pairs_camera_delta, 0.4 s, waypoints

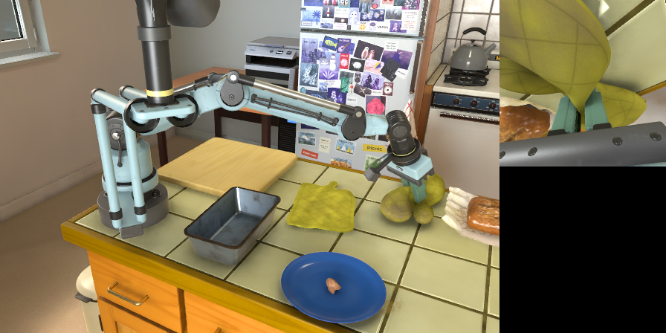R 395 64 1000, 41 71 58, -47 -37 80, 12. Camera 517, -1 -90 -43

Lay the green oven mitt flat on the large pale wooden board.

position x=-61 y=-111 z=-37 rotation rx=+0.1 ry=+0.1 rz=+0.1 grip=-5
